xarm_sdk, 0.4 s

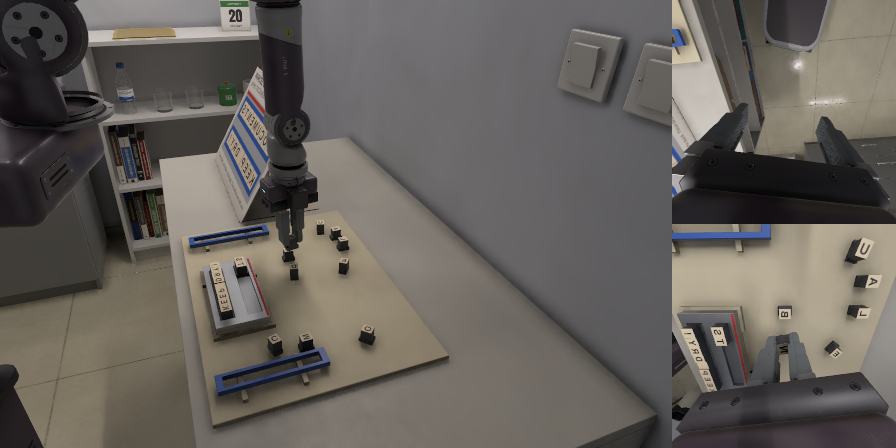R 200 -481 905, 0 0 -100, 44 -90 0, 17. L 351 -17 1031, 0 0 -100, 0 100 0, 94. Base. Camera -559 -495 1381, 86 -8 -51, -9 -100 2
right.set_servo_cartesian([199.8, -480.8, 904.7, -179.8, -0.1, 25.8])
right.set_gripper_position(155)
left.set_servo_cartesian([350.6, -16.6, 1031.0, 179.8, -0.1, 180.0])
left.set_gripper_position(850)
base.move(0.0, 0.0, 0.0)

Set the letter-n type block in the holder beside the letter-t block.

right.set_servo_cartesian([146.4, -410.1, 904.1, -179.5, -0.2, 17.2])
right.set_gripper_position(110)
left.set_servo_cartesian([350.4, -16.2, 1031.1, 179.9, -0.1, 180.0])
